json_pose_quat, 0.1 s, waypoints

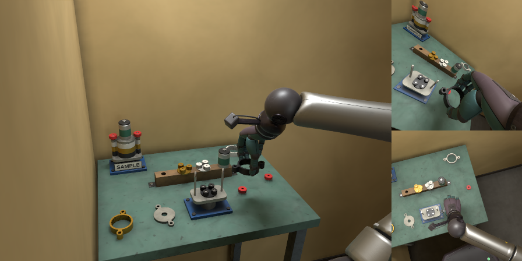R 441 -53 145, -1 0 -100, 97 -25 0, 52, tips 15 14 124, 21 80 125, 3 81 125, -12 74 122, -28 76 109. Base. Camera -135 406 585, 80 -42 -43, -45 -89 2
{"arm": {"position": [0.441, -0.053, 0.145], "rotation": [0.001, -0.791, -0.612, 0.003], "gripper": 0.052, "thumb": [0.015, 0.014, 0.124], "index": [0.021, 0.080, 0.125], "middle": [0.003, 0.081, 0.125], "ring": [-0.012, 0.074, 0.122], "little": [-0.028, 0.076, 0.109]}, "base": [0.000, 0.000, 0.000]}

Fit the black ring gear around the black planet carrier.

{"arm": {"position": [0.480, 0.032, 0.154], "rotation": [0.001, -0.784, -0.621, 0.001], "gripper": 0.038, "thumb": [0.016, 0.030, 0.122], "index": [0.020, 0.069, 0.124], "middle": [0.004, 0.075, 0.124], "little": [-0.028, 0.078, 0.109]}, "base": [0.000, -0.001, 0.000]}
